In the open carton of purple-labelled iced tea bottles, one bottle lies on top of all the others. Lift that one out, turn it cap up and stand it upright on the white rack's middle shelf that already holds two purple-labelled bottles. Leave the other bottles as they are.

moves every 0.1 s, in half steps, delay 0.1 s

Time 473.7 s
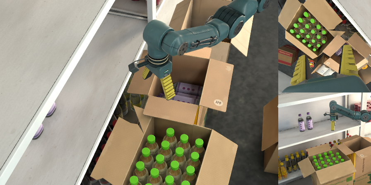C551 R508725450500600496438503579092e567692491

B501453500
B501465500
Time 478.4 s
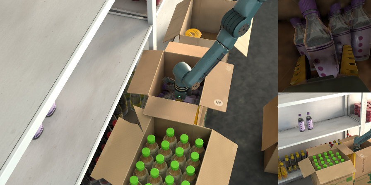C551 R533837507500600500528500596092e582723519

R502500501500502500460
R500500500500502500460
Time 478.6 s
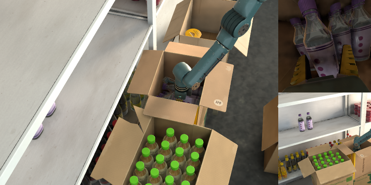C551 R533837507500600500528500596092e582723519

R500500500500500500460
R500500500500500500460
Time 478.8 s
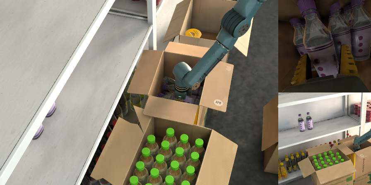C551 R533837507500600500529500596074e582723519

R500500500500500500460
R500498500500500500490
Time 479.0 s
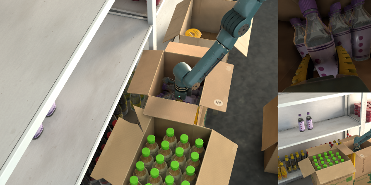C551 R533837507500600500529500596062e582723519

R500496500500500500490
R500482500500500500490
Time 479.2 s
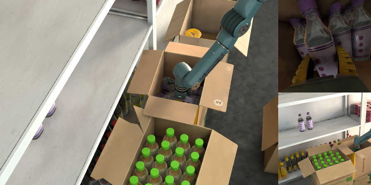C551 R533837507500600500529500596061e582723519

R498460499
R496436499
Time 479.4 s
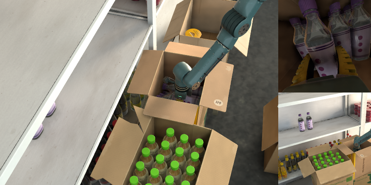C551 R534834507500600500529500596061e585722521

R496414499
R497400500
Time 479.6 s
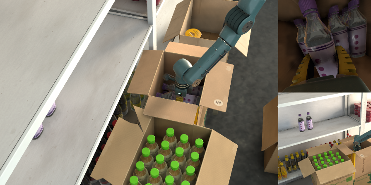C551 R533827507500600500529500596061e590720524

R497396500
R498394499
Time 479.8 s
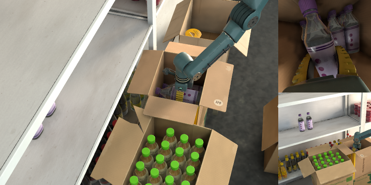C551 R533816507500600500529501596061e595716526

R498392499
R497396500
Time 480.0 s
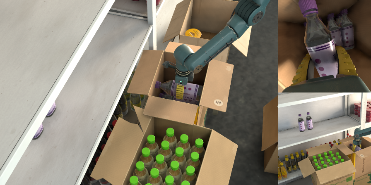C551 R534805507500600500529501596061e598713529

R496404499
R496420499
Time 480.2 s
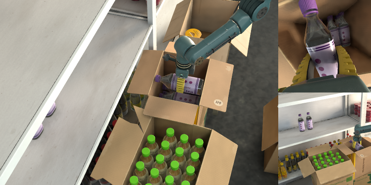C551 R533797507500600500529501596061e600711530

R498440499
R500466500
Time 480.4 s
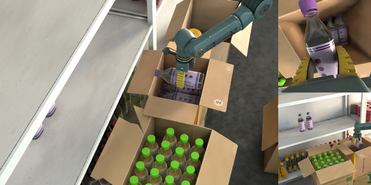C551 R533788507500600500529501596061e601709531

hold
hold
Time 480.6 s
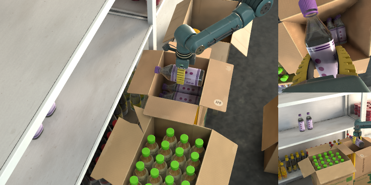C551 R533784507500600500529500596061e602708531

hold
hold
hold
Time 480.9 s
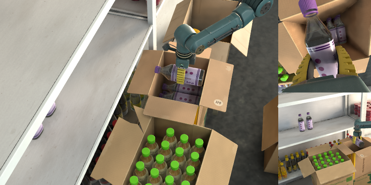C551 R533784507500600500529500596061e602708531

R497498500
R497498497
hold
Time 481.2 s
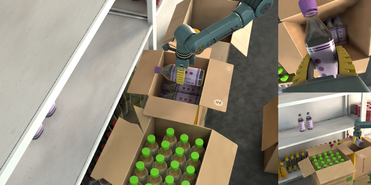C551 R533784507500600500529500596061e602708531

hold
hold
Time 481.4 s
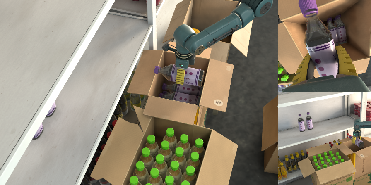C551 R533784507500600500529500596061e602708531

R492478501504500508500
R483456499507500516500
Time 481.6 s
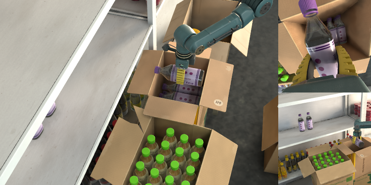C551 R532783507498600501529500596061e602708531

R474434496511500525500
R469424497511502530500
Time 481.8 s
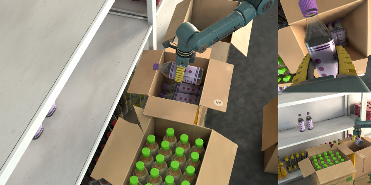C551 R530776506489599504529499596061e604707533

R461418496511502533500
R459418496513502534500
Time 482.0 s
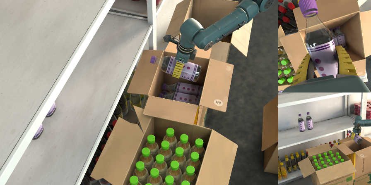C551 R526768506477597509530499595061e605705536

R454420495514502536500
R453422494513502537500
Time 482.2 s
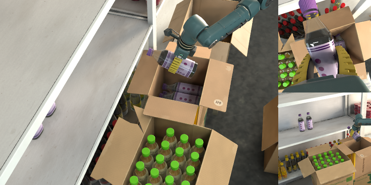C551 R521760506465593514531498595061e605704537

R448426493511500536500
R446428493511500536500
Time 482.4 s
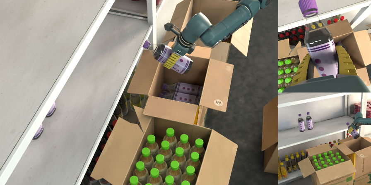C551 R516752505453586518532498595061e604705538

R441430492513502537500
R440434491513502537500
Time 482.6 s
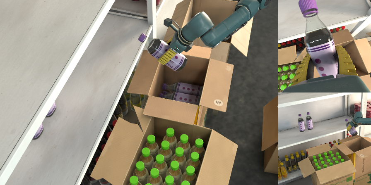C551 R511746505444580521532498595061e603705537

R437438491513500537500
R434442491513500537500
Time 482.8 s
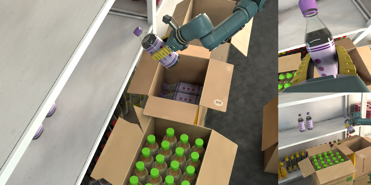C551 R503738503432568526533498594061e600707534

R428448492513502537500
R424452493511502536500
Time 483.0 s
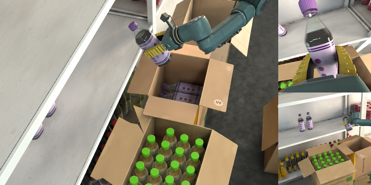C551 R496733503423557529534498594061e597709531

R422458497511500536500
R416464500513500537500
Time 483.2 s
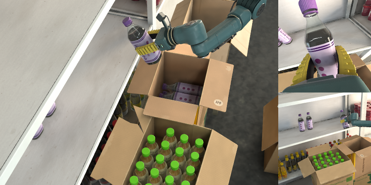C551 R487728502417545532535498594061e594710527

R408476503513500537500
R401486508511500536500
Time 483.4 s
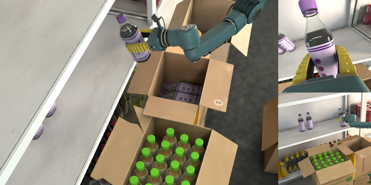C551 R478725502412532534536498593061e590713523

R397502513510498535500
R396514514510498535500
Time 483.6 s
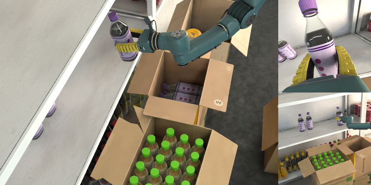C551 R470725503409522535536499593061e587714521

R406526515508500528500
R423532513507500519500
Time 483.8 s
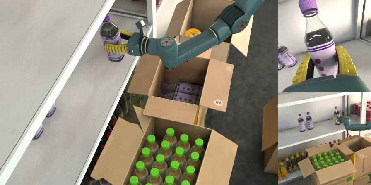C551 R457728505407507536536500593061e576718517

R451532511504498511500
R474528509500498506500
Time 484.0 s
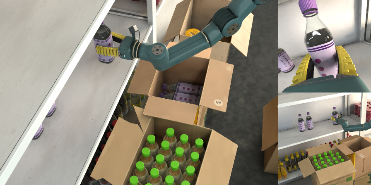C551 R451731506406501535535500594061e571719516

R490516505
hold
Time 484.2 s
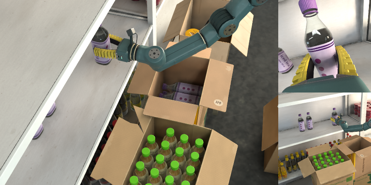C551 R450733506406500535535500594061e569719516

R499500502
hold
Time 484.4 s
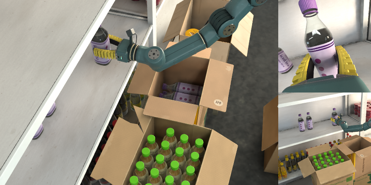C551 R450733506406501535535500594061e569719516

R499500502
R499510502
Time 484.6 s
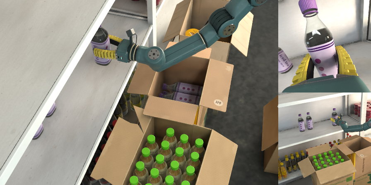C551 R450734507406501535535500594061e569719516

R500524500
R500530500
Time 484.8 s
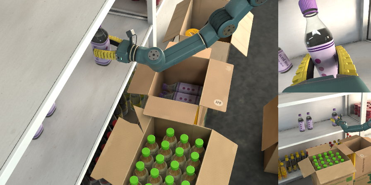C551 R450736507406501535535500594061e569720516

R498524499
R497518500
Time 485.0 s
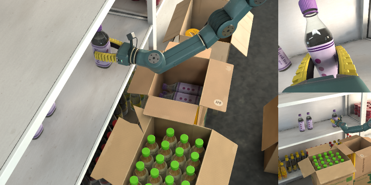C551 R450739507406501535535500594061e568720516

R500514500
R500508500
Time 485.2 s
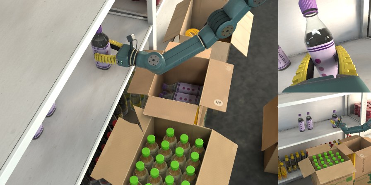C551 R449741507406500535535500594061e568720516

hold
hold
R500506500501500498530
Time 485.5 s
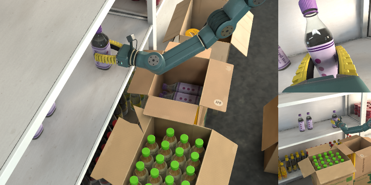C551 R449741507406501535535501594061e568720516

hold
hold
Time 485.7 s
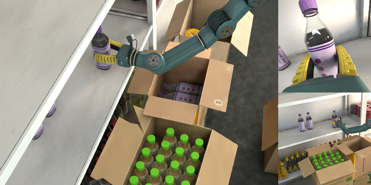C551 R449741507406501535535500594071e568720516

hold
hold
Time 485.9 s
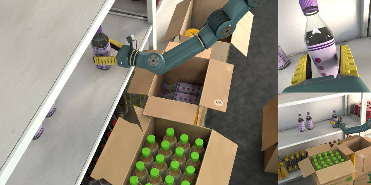C551 R449741507406501535535500594092e568720516

hold
R504500498
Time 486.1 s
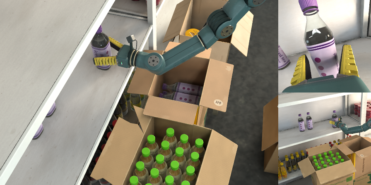C551 R449741507406501535535500594092e568720516

R522500493498500496500
R545498483495500488500
